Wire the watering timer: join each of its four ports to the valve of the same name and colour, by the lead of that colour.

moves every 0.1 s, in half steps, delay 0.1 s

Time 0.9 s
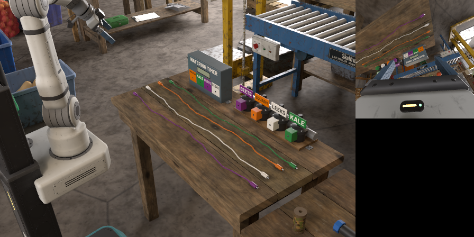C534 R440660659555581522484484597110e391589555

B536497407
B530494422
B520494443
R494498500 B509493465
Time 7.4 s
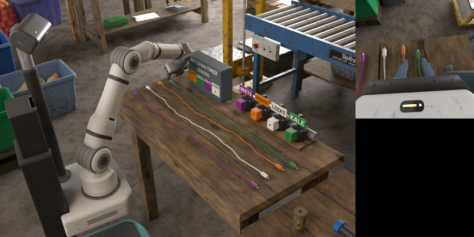C534 R483741713468578553586501551036e444670613

hold
R500500500
hold
hold
R496510510500500500492
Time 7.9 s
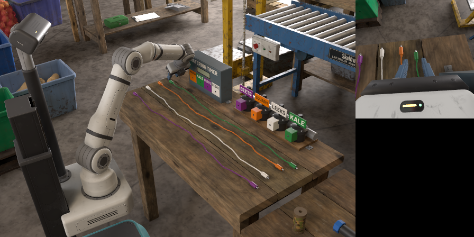C534 R483742713468578554586500551036e444670613

R492524522
R490536528500498500500
R490540526
R494534520
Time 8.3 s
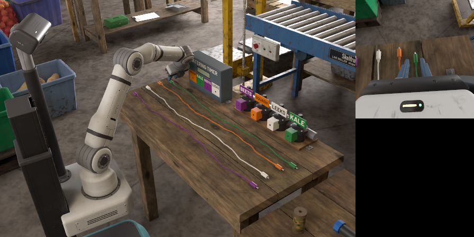C534 R482748718467578553585500552028e446673618

R494524512
R496512506
R498506502
hold
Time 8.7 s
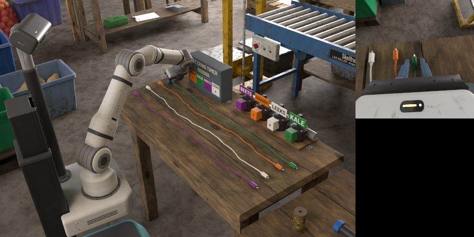C534 R481752720467578553585500552028e446675620

hold
R500500500500500500472
hold
hold
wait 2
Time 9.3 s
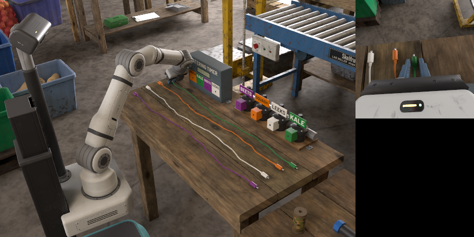C534 R481753720467578553585500552014e446675620

hold
hold
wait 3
R490476492500506500500
R480452486500514500500
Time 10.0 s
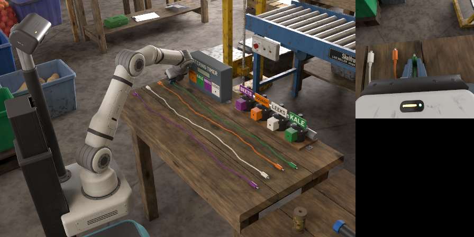C534 R480751720468578554586500551012e445673618

R476432480500530500500
R480430480500546500500
R486428474500554500500
R494434472500554500500
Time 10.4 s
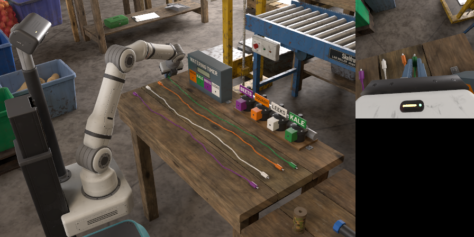C534 R476738716483578560596500527012e433662607

R510446466500552500500
R526458460500552500500
R538476456500554500500
R545494452498554500500
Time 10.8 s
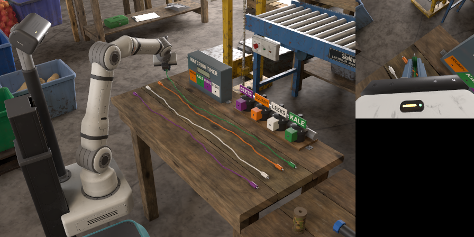C534 R480727708508578562599500487012e424655596

R549510449498554500500
R549520447500556500500
R547528447500556500500
R547534449500554500500
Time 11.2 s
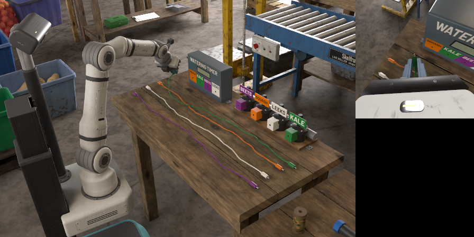C534 R490730697532578554586500449012e422653592

R551538449500554500500
R554540453500552500500
R554538469500542500500
R550532489500528500500
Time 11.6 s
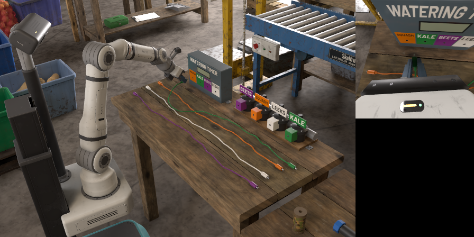C534 R502739686551578536558500419012e424655595

R536518504500514500500
R522506506
R510500504
hold
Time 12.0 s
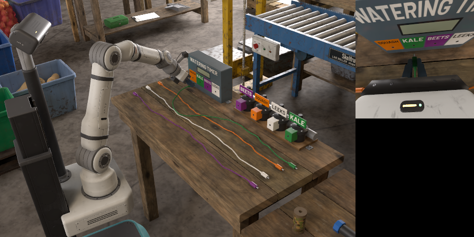C534 R508742687553578533553500415012e427657599

hold
hold
hold
hold
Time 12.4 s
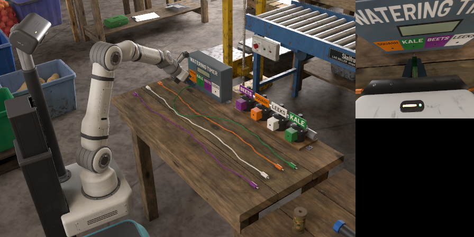C534 R508742687553578533553500415012e427657599

R504500502
R508500506
R508500506
R508498506
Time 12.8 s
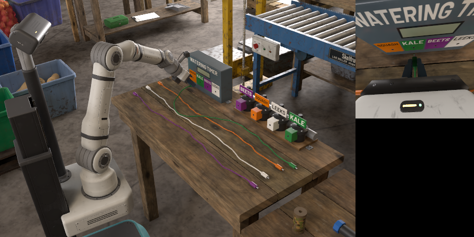C534 R510742688553578533553500415012e428657600

R508498506
R510500506
R510500506
R508498506
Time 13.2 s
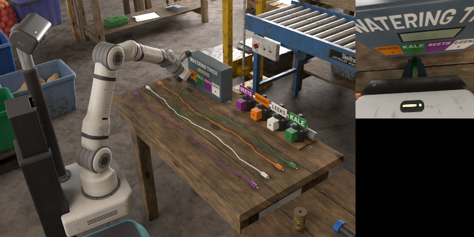C534 R512742689553578533553500415012e430658601

R508498506
R510500506
R510500506
R510500506
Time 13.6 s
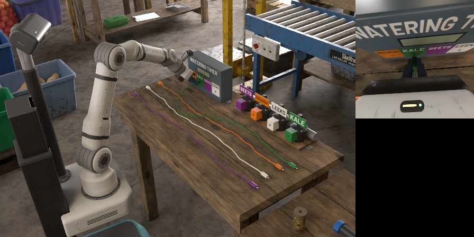C534 R513742690553578533553500415012e431659602

R510498508
R512498508
R514498510
R514500510502500498500
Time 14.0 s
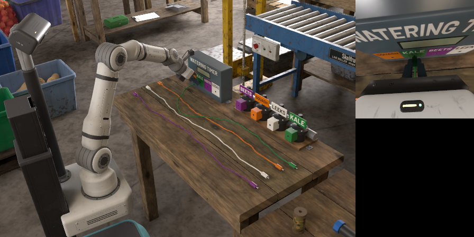C534 R514742691552579532553500415012e432660603

R516500512
R518500512
R520500514
R518500512
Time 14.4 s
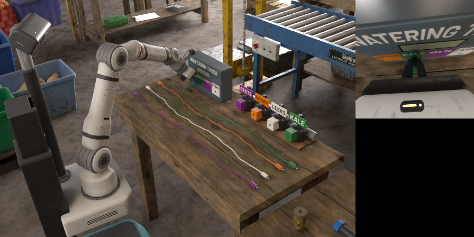C534 R515742691552579532553500415012e433660604

R502502502500500500500
R502500502502500498500
hold
hold
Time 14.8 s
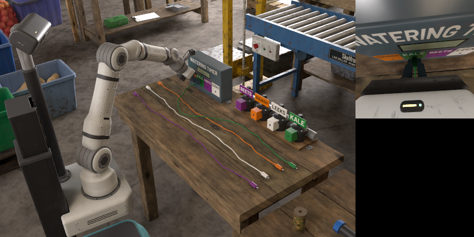C534 R515742692552579532553500415012e432660604

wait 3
R500498502502500498500
R498498500
hold
hold
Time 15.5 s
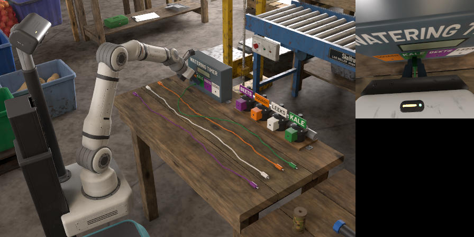C534 R515742692553578533552500415012e432660603

R498498500500500500524
hold
hold
hold
R498500498
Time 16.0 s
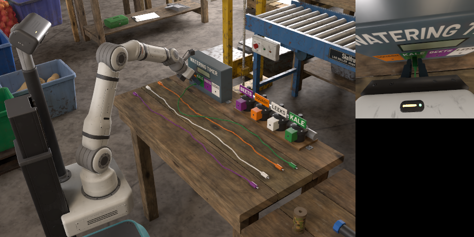C534 R515741692553578533552500415030e432660603

hold
hold
hold
R496488490
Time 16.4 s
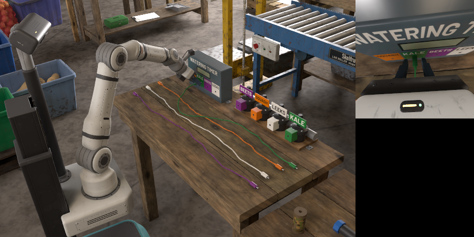C534 R515742691553578533552500415036e432660603

R486470472500502500500
R489456440500510500500
R509458406500520500500
R535470386500528500500
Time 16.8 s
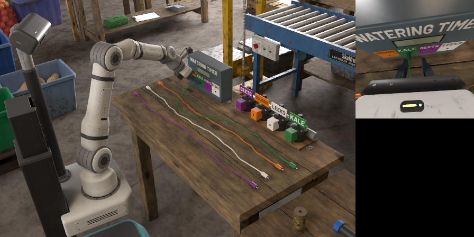C534 R514734679556578529546500411036e427655594

R551482379500532500500
R559492381500534500500
R561496381500534500500
R561496381500536498500
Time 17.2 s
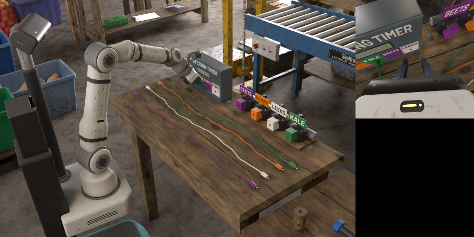C534 R526731653561578515523501403036e425653586

R561496381498538498500
R561496381498538500500
R563496379500540500500
R563496379500540498500
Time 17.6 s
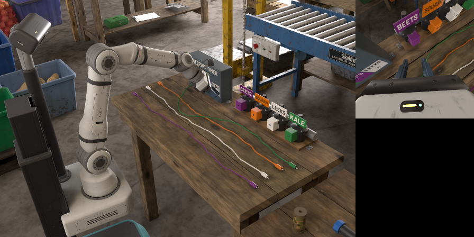C534 R539731627563578497495501400036e428653582

R563498383498540498500
R565502385498542500500
R567504385498542500500
R569504385500540498500
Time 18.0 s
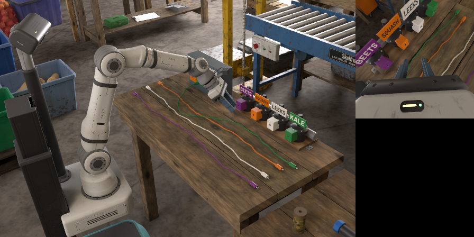C534 R553731602559578478465500406036e437655580

R569504387500538498500
R569506387498538498500
R569506387498538498500
R569508389498536498500
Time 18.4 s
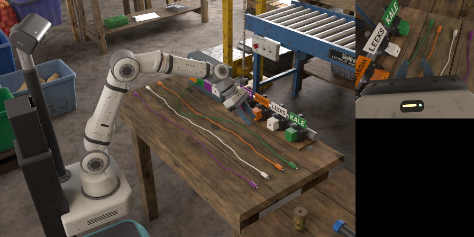C534 R567732577551577462440500420036e450661578

R569510389498536500500
R567518391498534500500
R567528393500530498500
R557534407500526498500
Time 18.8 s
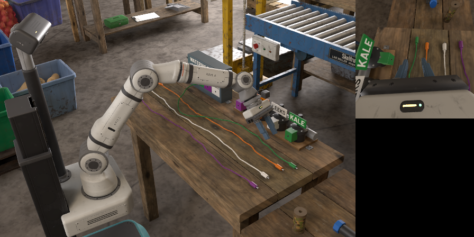C534 R582736553540577450422500438036e468672573

R543536428498520500500
R528528454498512500500
R516518474
R508510488
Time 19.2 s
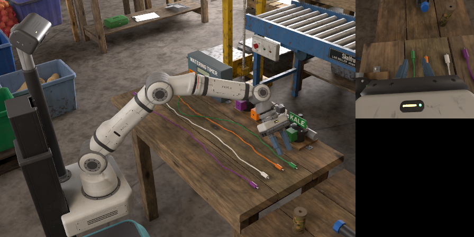C534 R589742541534577446416500446036e477680569

hold
hold
hold
hold
R508510492500500500492
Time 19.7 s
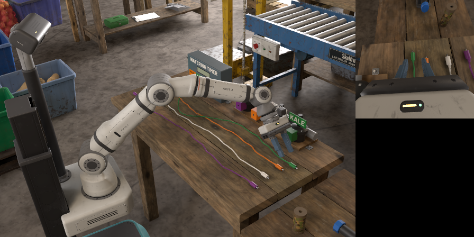C534 R589743541534577446416500446036e477680569

R516520484
R522532478
R520536480500502498500
R514532484
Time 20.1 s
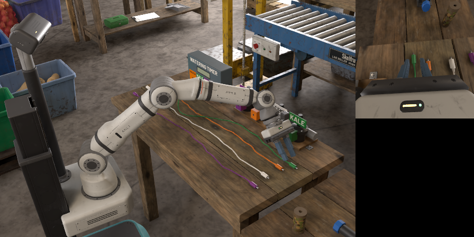C534 R593749537534577446415500447028e482685567

R508522490500500500500
R504512496
R502506498
hold
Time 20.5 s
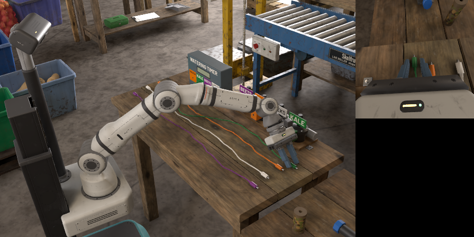C534 R595752536534577446415500447028e483687567

R498500500500500500472
hold
hold
R500498500
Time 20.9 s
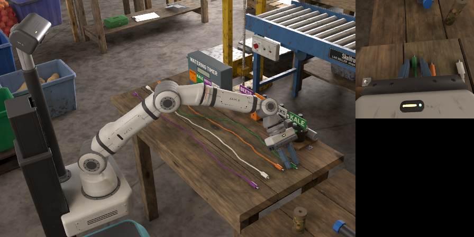C534 R594753536534577446415500447022e483687567

hold
hold
hold
hold
R498480502500494500500
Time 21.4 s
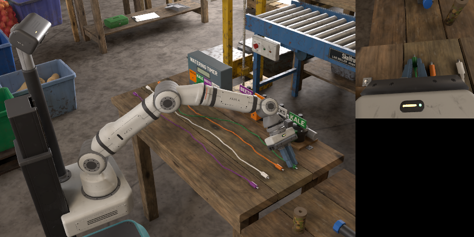C534 R594752536534577446415500447012e483687567

R496460506500484500500
R496452510500468500500
R498458514500454500500
R494464516500448500500
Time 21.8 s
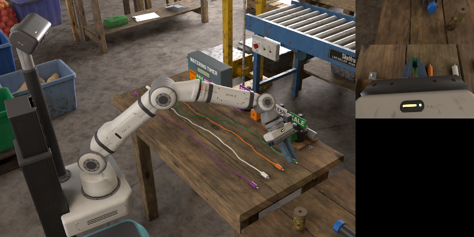C534 R594745537543577452426500433012e476679565

R490468518500446500500
R488476520500446500500
R484482524500446500500
R480490526500446500500
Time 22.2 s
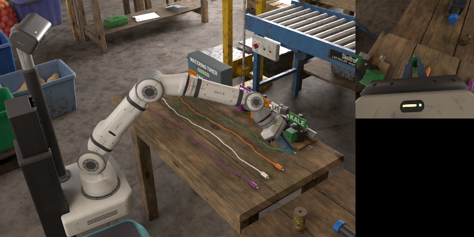C534 R592739542558577473459500409012e466670562

R476494526500446500500
R476498528500446502500
R478500532500446502500
R480506534500444500500
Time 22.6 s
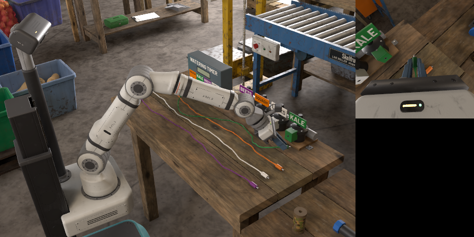C534 R586738548564577501502500400012e460666559

R480510536500444500500
R486510540500446500500
R492512544500448500500
R504512540500458500500
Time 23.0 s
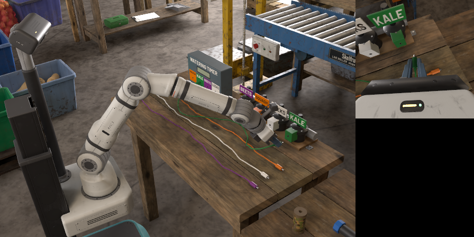C534 R584740556560577523537500407012e461667556

R514510532500472500500
R518506522500486500500
R516502514
hold
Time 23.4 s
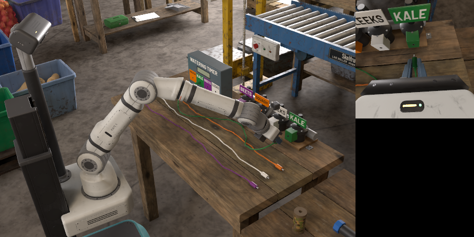C534 R586742562554577534553500415012e466671556

R502500502
hold
hold
R502500502
R506500504
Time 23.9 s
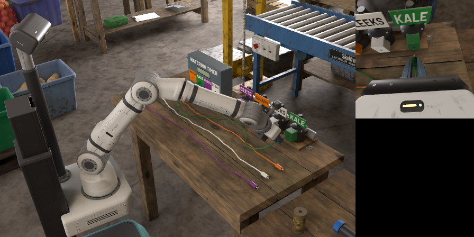C534 R587742562554577534553500415012e467671556

R510500504
R510498504
R510498506
R508500506
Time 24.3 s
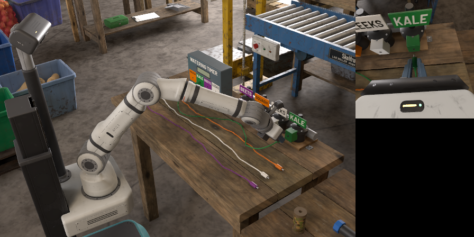C534 R589742563554577534553500415012e468672557

R510500506
R510498506
R510500506
R508500506
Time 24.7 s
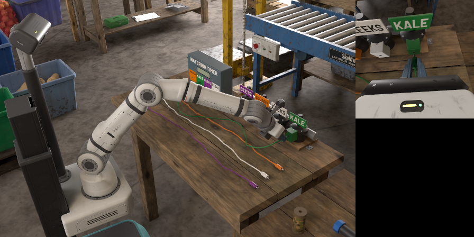C534 R591742565554577534553500415012e470674557

R508498506
R510498506
R510500506
R512500508
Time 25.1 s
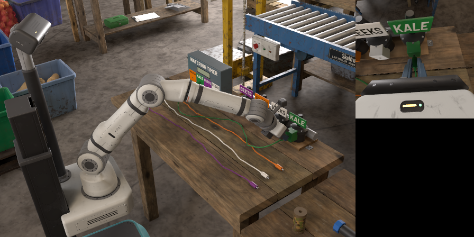C534 R593742566554577534553500415012e471675557

R514500508
R516500510
R518500512
R518500512
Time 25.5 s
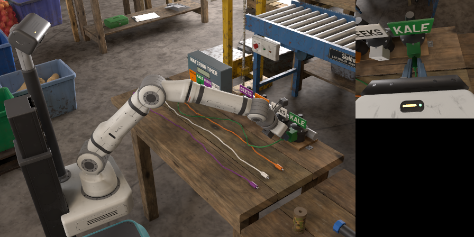C534 R594742566553578533553500415012e473676558

R516500512
R518498512
R520498514
R502500502502500496500
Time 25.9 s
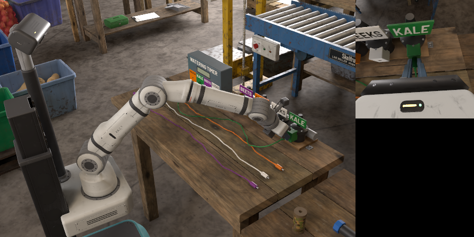C534 R594742567552579533553500415012e473677558

R502500502502500496500
hold
hold
hold
